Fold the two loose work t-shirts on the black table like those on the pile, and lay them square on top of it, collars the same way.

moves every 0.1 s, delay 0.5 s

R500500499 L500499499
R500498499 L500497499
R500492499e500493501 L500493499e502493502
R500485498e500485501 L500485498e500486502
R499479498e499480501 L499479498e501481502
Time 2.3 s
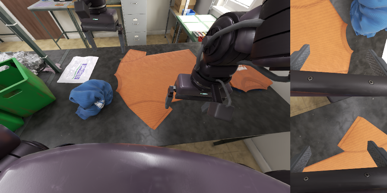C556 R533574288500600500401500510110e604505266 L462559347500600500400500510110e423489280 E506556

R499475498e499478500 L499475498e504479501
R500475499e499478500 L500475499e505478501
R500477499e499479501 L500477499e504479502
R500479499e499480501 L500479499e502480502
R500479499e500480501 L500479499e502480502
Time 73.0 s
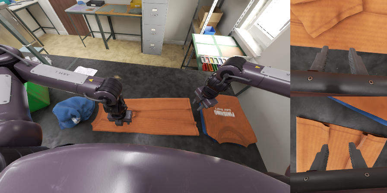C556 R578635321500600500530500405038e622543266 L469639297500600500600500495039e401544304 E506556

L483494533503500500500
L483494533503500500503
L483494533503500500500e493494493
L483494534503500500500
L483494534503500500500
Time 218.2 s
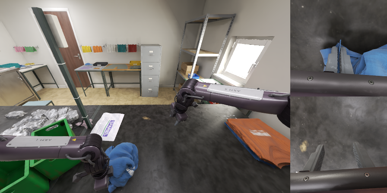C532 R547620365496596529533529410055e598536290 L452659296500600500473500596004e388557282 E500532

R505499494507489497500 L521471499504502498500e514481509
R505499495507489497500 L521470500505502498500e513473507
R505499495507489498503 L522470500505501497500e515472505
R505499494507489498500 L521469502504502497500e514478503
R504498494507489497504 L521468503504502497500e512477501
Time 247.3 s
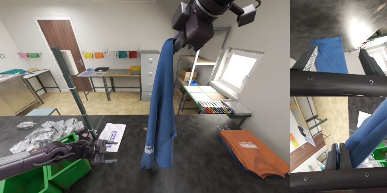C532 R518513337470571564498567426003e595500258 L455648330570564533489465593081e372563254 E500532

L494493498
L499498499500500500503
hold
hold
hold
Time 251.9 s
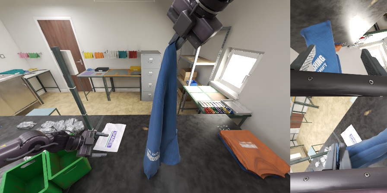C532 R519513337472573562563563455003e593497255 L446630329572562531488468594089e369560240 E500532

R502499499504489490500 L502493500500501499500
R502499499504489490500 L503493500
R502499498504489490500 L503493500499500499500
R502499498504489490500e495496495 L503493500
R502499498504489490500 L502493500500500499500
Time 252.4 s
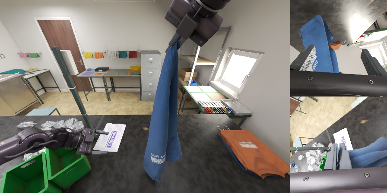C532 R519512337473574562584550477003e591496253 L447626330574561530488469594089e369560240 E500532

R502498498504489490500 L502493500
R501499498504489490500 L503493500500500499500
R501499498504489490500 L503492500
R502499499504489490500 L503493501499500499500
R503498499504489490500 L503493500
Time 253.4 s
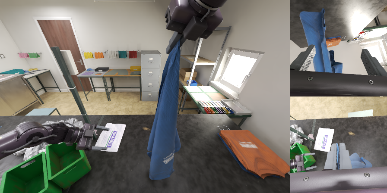C532 R519512338476574562597516519003e589493249 L449619332576559528487471595089e369559241 E500532

R502499499502495495500 L502496500
R502499498502496496500 L502497499
L502498498500500499500
hold
hold
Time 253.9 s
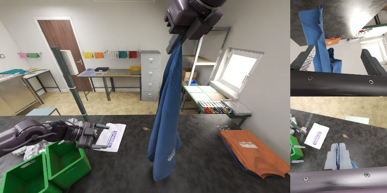C532 R519512338476574563593500536003e589493250 L449616332576558528486471595089e369559241 E500532

hold
hold
L501499499
hold
hold
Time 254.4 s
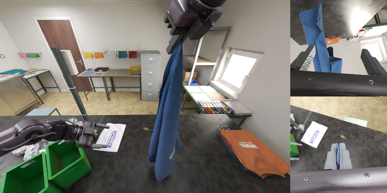C532 R519512338477574563592495540003e588493249 L450615332577557528486472595089e369559241 E500532

hold
hold
hold
hold
hold
hold
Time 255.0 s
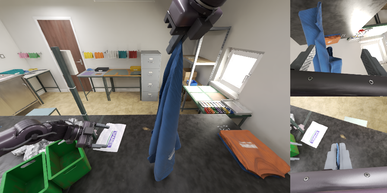C532 R519512338477574563592495540003e588493249 L450616332577557528486472595089e369559241 E500532

hold
hold
hold
hold
hold
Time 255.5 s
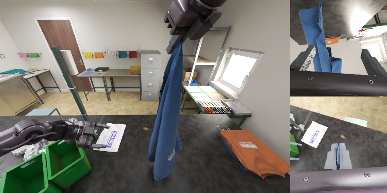C532 R519512338477574563592495540003e588493249 L450615332577557528486472595089e369559241 E500532

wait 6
L507497499498502499496
L514494500497504498491
L521491502496505497500
L526488502494507495485e505493528
L528487502494507494500e507492528
L528487502494507495495
L527487501494507495500
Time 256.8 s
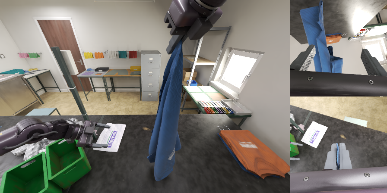C532 R519512338477574563592495540003e588493249 L451615332578557525488474596089e369559243 E500532

L527486501494507494494
L527486501494508494500
L527487501494508495495
L527487502494507495500
L526488502494506495497
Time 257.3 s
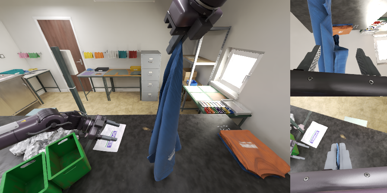C532 R519512338477574563592495540003e588493249 L465609334585551509499485599069e372556255 E500532

L521489502495505495500
L515492500497504497500
L508495499499502498500
hold
L500499498500500500500
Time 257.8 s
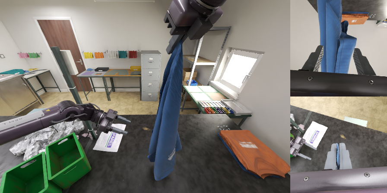C532 R519512337477574563592495540003e588493249 L479602336590542491512496599055e378555270 E500532

hold
hold
hold
L504501499500499499500
R501499498 L506502499500498498503
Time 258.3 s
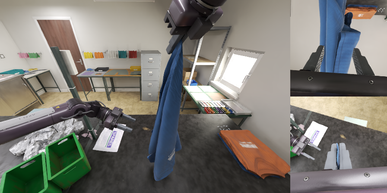C532 R519512337477574563592495540003e588493249 L484599336591538485516500599055e382556275 E500532

L507504499500497497500
L509505500500496497506
L512506500500496496500
L514506500500495495508
L515505500500495495500
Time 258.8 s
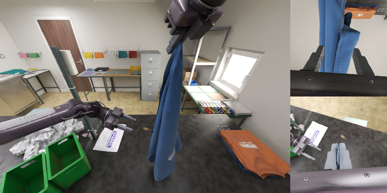C532 R519512337477574563592495540003e588493249 L485600336592536486515500599055e382557275 E500532

L514505500500495496503
L515505501500495496500
L516504501499495495500e505508506
L517504500499495495500
L517504500500495495504
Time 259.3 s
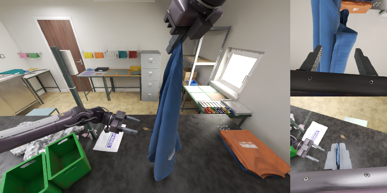C532 R519512337477574563592495540003e588493249 L491603337595530493508500600063e382562275 E500532

L516504500500495496500
L517503500500496497500
L518502500
L518503500
L518503500
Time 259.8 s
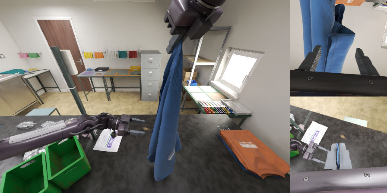C532 R519512337477574563592495540003e588493249 L499606338598521501499500600070e383567277 E500532

L517502499
L514501499
L510500499
L505499499
hold
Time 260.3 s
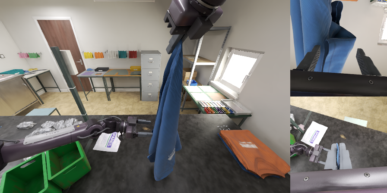C532 R519512337477574563592495540003e588493249 L509608339598518506494501600070e387571280 E500532

hold
hold
hold
L500500499
L499500499
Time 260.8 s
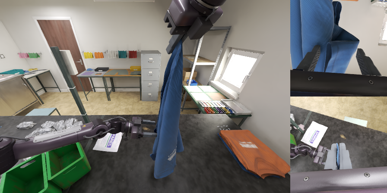C532 R519512337477574563592495540003e588493249 L514608339598518506494501600070e391573284 E500532

hold
hold
hold
hold
hold
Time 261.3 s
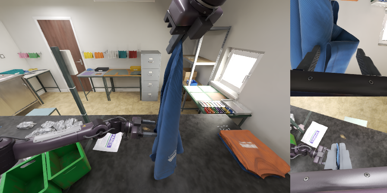C532 R519512337477574563592495540003e588493249 L514609339598518506494500600070e391573284 E500532

hold
hold
hold
hold
hold
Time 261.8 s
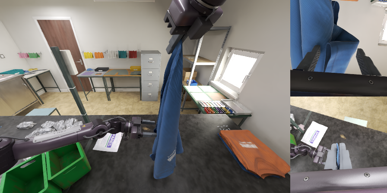C532 R519512337477574563592495540003e588493249 L514609339598518506494500600070e390573283 E500532

hold
L502500500
L504501502
L508501504
L510502504
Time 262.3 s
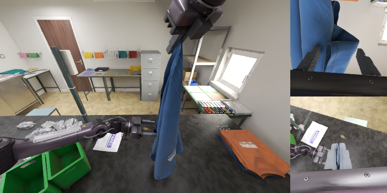C532 R519512337477574563592495540003e588493249 L514609339598518506494501600070e390573283 E500532

L512502502
L511501501
L507500500
L502500499
hold
hold
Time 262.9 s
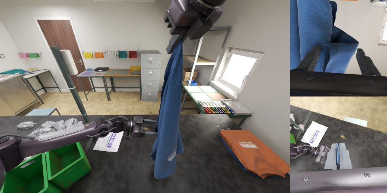C532 R519512337477574563592495540003e588493249 L517609341598518505494501600070e393574286 E500532

hold
hold
hold
hold
hold
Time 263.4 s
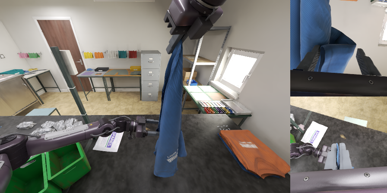C532 R519512337477574563592495540003e588493249 L520610342598518506494500600070e395575287 E500532

hold
hold
hold
hold
hold
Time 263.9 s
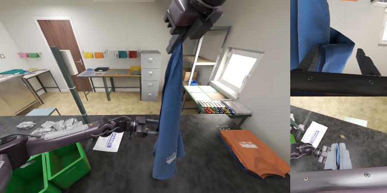C532 R519512337477574563592495540003e588493249 L520610342598518506494501600070e395575287 E500532

hold
hold
hold
hold
hold
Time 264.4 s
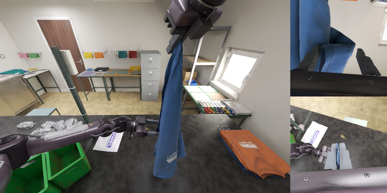C532 R519512337477574563592495540003e588493249 L520610342598518506494500600070e395575287 E500532

hold
hold
hold
hold
hold
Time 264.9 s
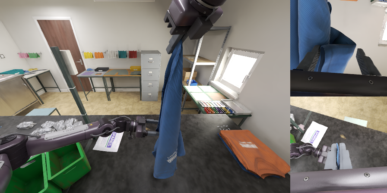C532 R519512337477574563592495540003e588493249 L520610342598518506494500600070e395575287 E500532

hold
hold
hold
hold
L501500499500500500479
L502500500500500500460
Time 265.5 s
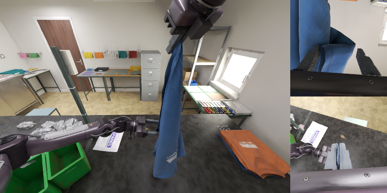C532 R519512337477574563592495540003e588493249 L520610342598518506494500600070e395575287 E500532

L503500500
hold
L501499499
L500499499500500500463
L500499499
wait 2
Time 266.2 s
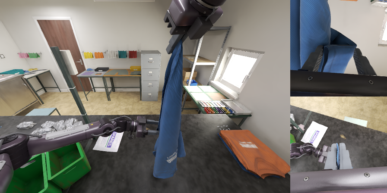C532 R519512337477574563592495540003e588493249 L520610342598518506494501600052e396575288 E500532

hold
hold
hold
hold
hold
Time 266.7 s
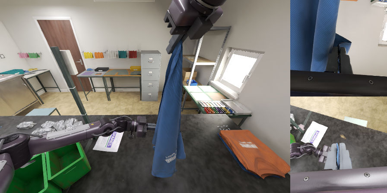C532 R519512337477574563592495540003e588493249 L521610343598518505494501600003e396575288 E500532

L493496498
L485492498e491493494
L477489497e486490490
L472488497e484490487
L470487496e483490485
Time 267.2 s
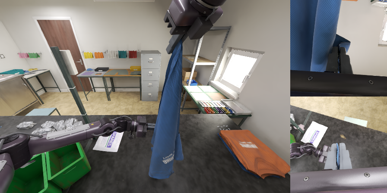C532 R519512337477574563592495540003e588493249 L521610343598518505494501600003e396575288 E500532

L471487497
L476489498
L483491498
L492495498
hold
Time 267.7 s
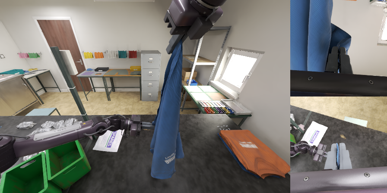C532 R519512337477574563592495540003e588493249 L511606342598518506494501600003e390571283 E500532

hold
hold
hold
hold
hold
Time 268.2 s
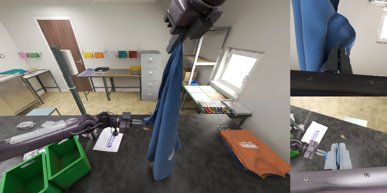C532 R519511337477574563592495540003e588493249 L500601342598518506494501600003e384568277 E500532

hold
hold
hold
hold
hold
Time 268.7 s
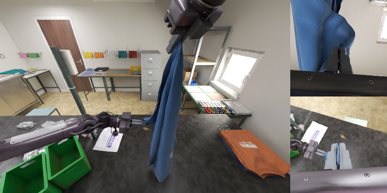C532 R519512337477574563592495540003e588493249 L500601341598518505494501600003e384568277 E500532

hold
hold
hold
hold
hold
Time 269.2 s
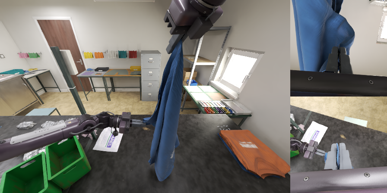C532 R519512337477574563592495540003e588493249 L500601341598518505494501600003e384568277 E500532

hold
hold
hold
hold
hold
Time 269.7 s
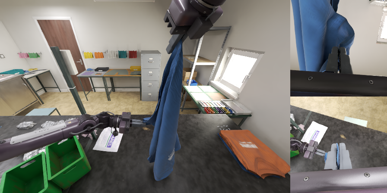C532 R519512337477574563592495540003e588493249 L500601341598518505494501600003e384568277 E500532

hold
hold
hold
hold
hold
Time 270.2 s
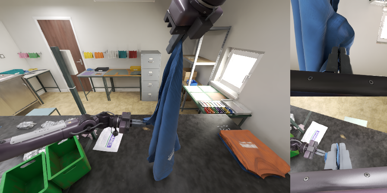C532 R519512337477574563592495540003e588493249 L500601341598518505494501600003e384568277 E500532

hold
hold
hold
hold
R502499498500499500500 L496496498502499501500
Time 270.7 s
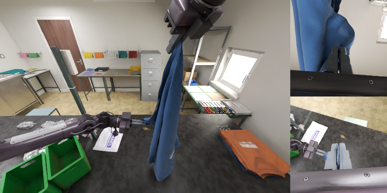C532 R519512337477574563592495540003e588493249 L500601342598518505494501600003e384568277 E500532

R504499498 L490493497503498502500
R506500498501499500500 L485490496504497504500
R506500497501498501500 L482488494505497505500
R508499497501498501500 L479485495506496505500
R509499498501498501500 L476483495507495506500
R510499499501497501500 L473480495508494507500
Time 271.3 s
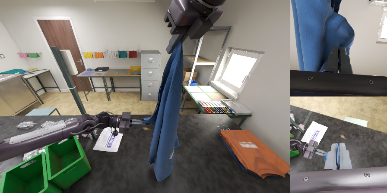C532 R520511337476574563591495540003e588493249 L499601341598518506494500600003e383567276 E500532

R510500499501497501500e512508505 L471478495508494507500
R511500498502497502500e513510507 L471477495508494508500
R512500498502498502500e513510505 L473476495508494508500
R512500498501498501500e511508503 L475475496509494508500
R512499499501497501500 L477474496509494508500
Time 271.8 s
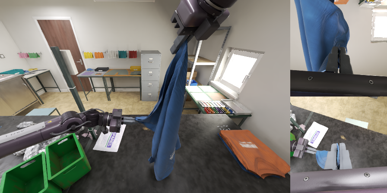C532 R523512337473573563590495543003e593495248 L488594340595526516487489598003e376562265 E500532

R511499498502497501500 L478474496508494508500
R511500498502497502500 L480474497509494508500
R511500498501497502500 L483473498509494508500
R511500499501497501500 L485472498508494508500
R511499499502498501500e509510504 L487472498507494508500
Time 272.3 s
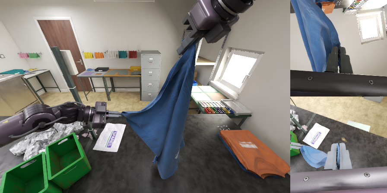C532 R528512337469570564588497547003e600500250 L472582338588535532478471593003e370558249 E500532

R511499498502498502500e509512505 L489473498506495509500
R511500498501497501500e509510502 L490472499505495511500
R511500498501497501500 L491471499503495512500
R511500498501497502500 L492471498502495512500
R511500498501497502500 L492471498502495512500
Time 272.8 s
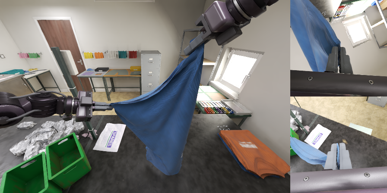C532 R534513338463567564585498552003e606505249 L461567337577542548473453584003e369556240 E500532

R511499498502497501500 L492469498502495512500
R511500498502498501500 L492468498502495512500e510474522
R511500498501498501500 L492468498503495512500e512470518
R511499498501497501500 L493468498503495512500e513467514
R511499498501497502500e507511503 L493467499502495512500e515463510
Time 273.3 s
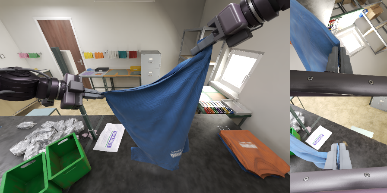C532 R539513338458564564583499556003e612511249 L455552337563552558477441578003e370552245 E500532

R511499498502497502500e507512505 L494466499502495512500e517459503
R510500498 L495469499502496512500e517459494
R509499498501498501500 L496471498502496511500e518461488
R507499497501497501500 L496474498503496509500e517467487
R506499497501498501500 L496478498502496507500e515473488
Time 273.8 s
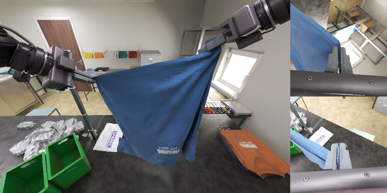C532 R545513337453562563580499560003e616516247 L450535336544561566484434573003e375538255 E500532

R504499498501499500500 L496482499502497505500e514478491
R503500499501499500500 L497486499501498504500e511484493
L498492499501499503500
hold
hold
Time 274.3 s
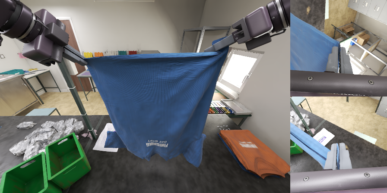C532 R550513337449559563577500563003e619521248 L448519337526566570493429570003e384517251 E500532

R500499498
hold
hold
hold
hold
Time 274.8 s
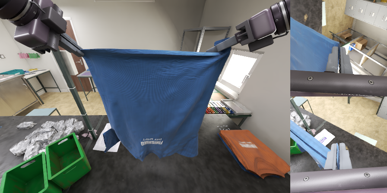C532 R551513338447557563576500564003e620523247 L447513337519567572495427568003e388509248 E500532

hold
hold
hold
hold
hold
